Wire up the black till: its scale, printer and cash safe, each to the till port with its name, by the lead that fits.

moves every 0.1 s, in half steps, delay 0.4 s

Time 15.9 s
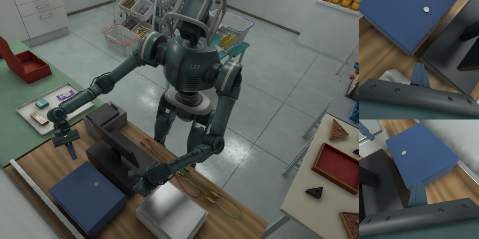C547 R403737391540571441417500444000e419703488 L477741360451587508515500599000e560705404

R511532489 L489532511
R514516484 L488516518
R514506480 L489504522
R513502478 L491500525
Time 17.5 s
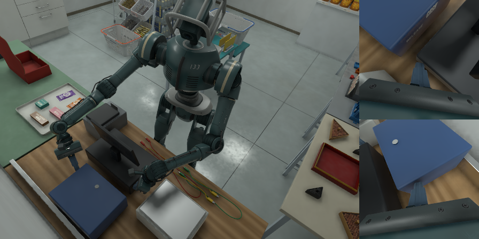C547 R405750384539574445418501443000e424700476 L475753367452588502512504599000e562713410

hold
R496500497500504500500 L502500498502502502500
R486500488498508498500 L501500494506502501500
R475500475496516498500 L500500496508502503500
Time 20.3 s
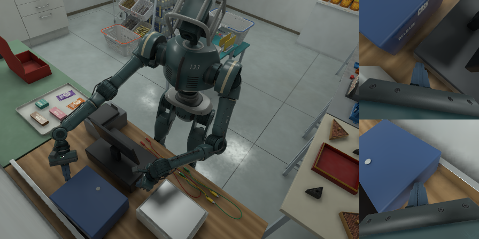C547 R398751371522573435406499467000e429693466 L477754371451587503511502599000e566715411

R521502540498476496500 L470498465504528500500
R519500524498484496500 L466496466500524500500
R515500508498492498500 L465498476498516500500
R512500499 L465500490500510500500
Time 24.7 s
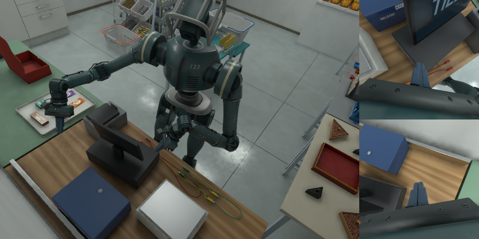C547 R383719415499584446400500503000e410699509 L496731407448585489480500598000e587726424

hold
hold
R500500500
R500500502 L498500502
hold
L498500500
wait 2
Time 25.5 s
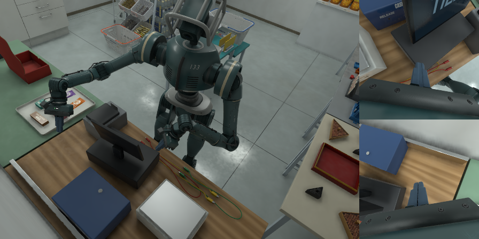C547 R382718416498585447400500504000e410698510 L497731408448585489479500598000e587726425

B500500499
B499502495
B498506490
B496511484
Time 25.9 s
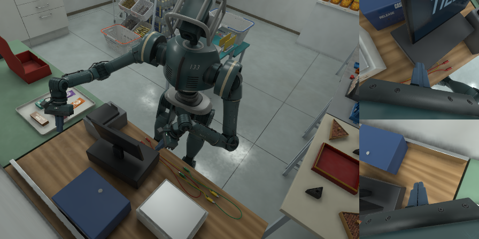C547 R382718416498585447400500504000e410699510 L496731408448585489479500598000e587726425

B495515477
B494519471
B493523465
R500500500 B492526460
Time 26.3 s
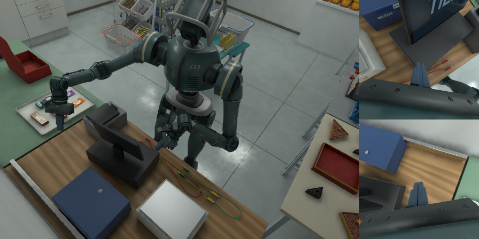C547 R382719419497585447400500506000e411699512 L496731408448585490481500598000e587726424

B491530455
B490532452
B490534448
B490536445
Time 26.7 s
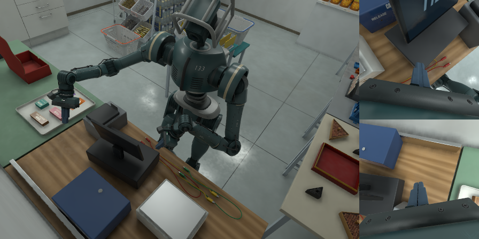C547 R384719431492585447401500515000e420699520 L496731410447585495491500600000e588726418

B489538443
B488539441
B489538441
B489539441
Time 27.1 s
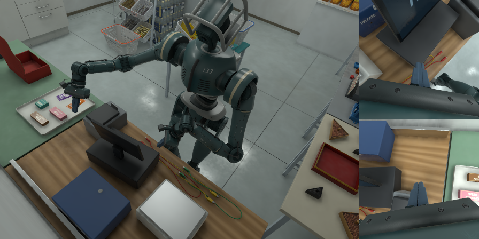C547 R390718451484584449405500530000e438699533 L498731414447585503506500600000e589726408

B489538443
B489536445
B490535446
B490533450
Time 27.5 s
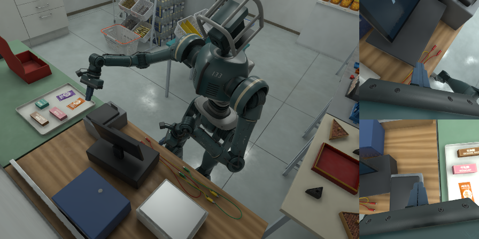C547 R400718474475584452412500547000e462699546 L500731417448585513523500597000e589726396

B491531453
B492527458
B493524463
B493521468
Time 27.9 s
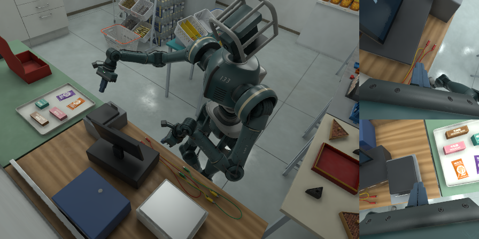C547 R413718492468584457420500561000e487699553 L502731420451585521539500592000e586726384

B494517474
B495513480
B497509487
B499504493
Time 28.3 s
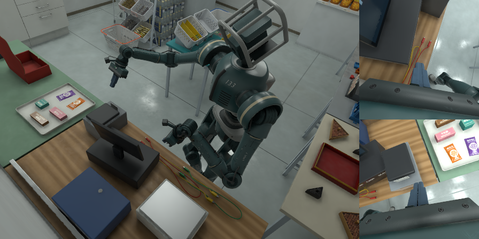C547 R425718505463584462428500570000e506699556 L504731422454585527550500587000e583726375

hold
hold
hold
hold
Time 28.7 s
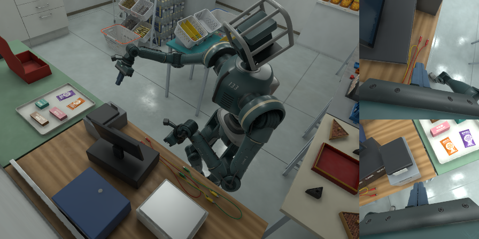C547 R431718509461584464432500574000e516699556 L505731423455585529555500584000e581726371

L489510509496502498525
L477524523491504495500
L460540539487506492500
L448554551481508490500
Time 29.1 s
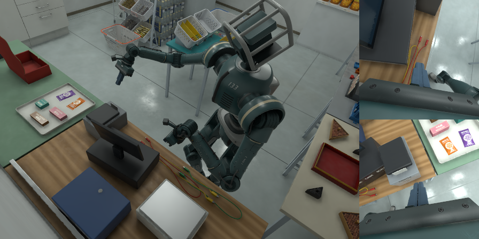C547 R430719510461585464432500574000e516699557 L505731423455585529555500584000e581726371

L438560556476508489500
L436562554476508487500
L437560548478510487500
L439558542478510487500
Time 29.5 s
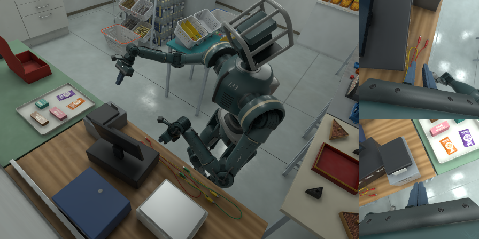C547 R430718510461585464433500574000e516699556 L499738429461589524558503582022e575726375

L445550531483506490500
L454538520487504494500
L471524512494502497500
L487510506498502498500
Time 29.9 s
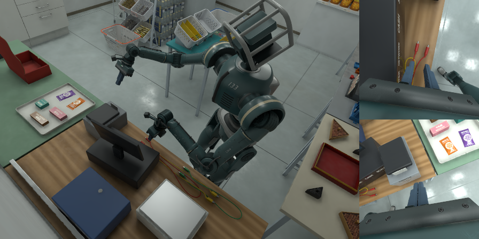C547 R430719510461585464433500574000e516699556 L485751440472595511564511576025e559722388

hold
L498500500
hold
hold
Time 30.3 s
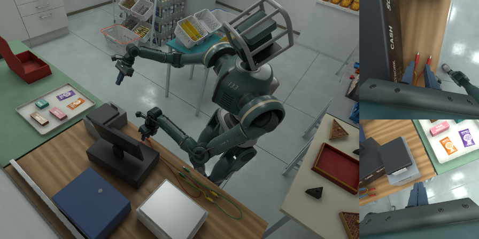C547 R430719510461585464433500574000e517698556 L477758444477597503567513573025e550716398

hold
hold
hold
L502500498
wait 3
L494510499498498500500
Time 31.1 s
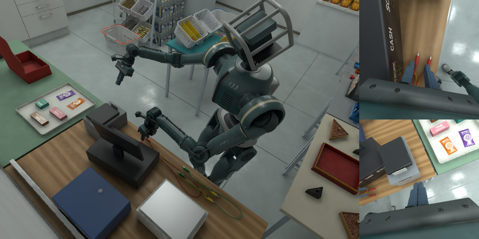C547 R430719510461585464433500574000e517699556 L476758444477597503567513573025e549716398

L487520495498496500500
L487530495
L489536495500498500500
L496530498
L498518500
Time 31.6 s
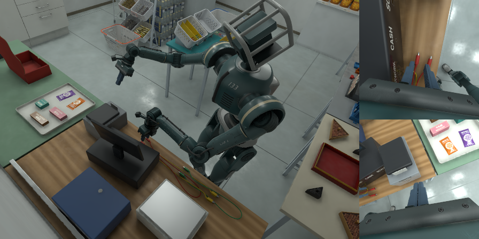C547 R430718510461585464433500574000e517699556 L476759443477597503567514573025e549716398

hold
L500502500
hold
hold
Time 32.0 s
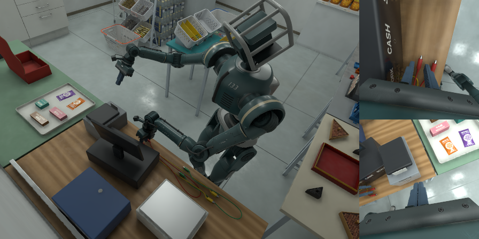C547 R430719510461585464433500574000e517699556 L474766442477597502565514574025e549716400

L500504500
L500510500
L500510500
L498506500500502500475
L498504500
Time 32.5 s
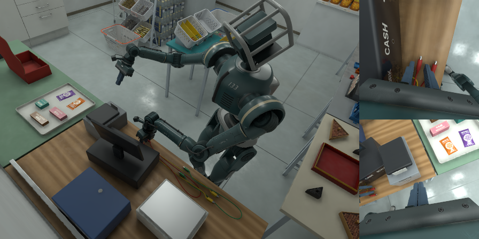C547 R430719510461585464433500574000e517699556 L474767443477597502565514574025e549716400

hold
hold
hold
hold
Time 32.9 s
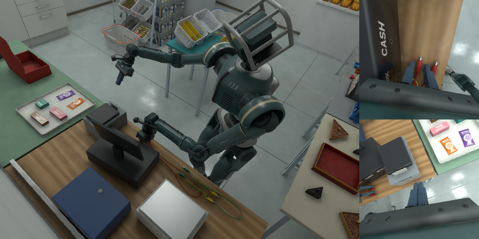C547 R430718510461585464433500574000e517699556 L474769443477597502566514574019e549716401

L500498500
L500488500
L502472498502498502500
L506450485504494502500
L515430472504490500500
L524420453508482499500
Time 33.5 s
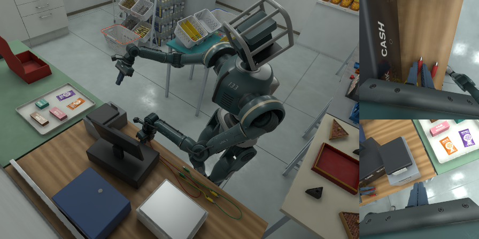C547 R430719510461585464433500574000e517699556 L473769443477597502566514574010e549716401

L533416440510476501500
L538418431512474501500
L540420431514470500500
L544422428516464500500
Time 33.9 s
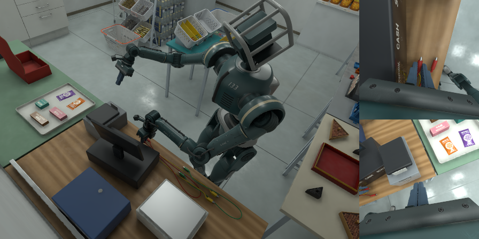C547 R430719510461585464432500574000e517699556 L475759440476597503563513577010e550716396

L546430428518460500500e530504450
L544444430520456500500e530492432
L542460434522450497500e535484421
L537474439522448497500e541482420
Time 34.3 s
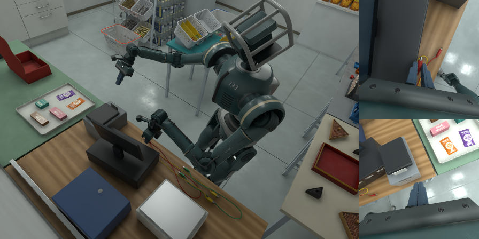C547 R430718510461585464432500574000e517699556 L483740426473596508546506588010e556719385

L529490442522448497500e545480424
L517504442522448497500e547486440
L507512439522446497500e548500464
L494518432520446498500
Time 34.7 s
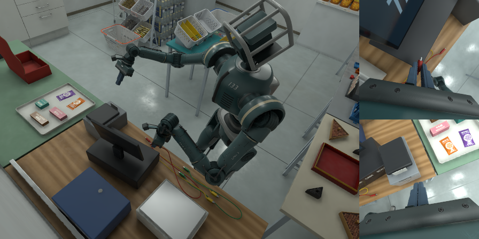C547 R430718510461585464432500574000e517698556 L493727411470594512515492599010e563718371

L482522420518446498500
L467526411514448498500
L456532403512450499500
L450538405510456499500
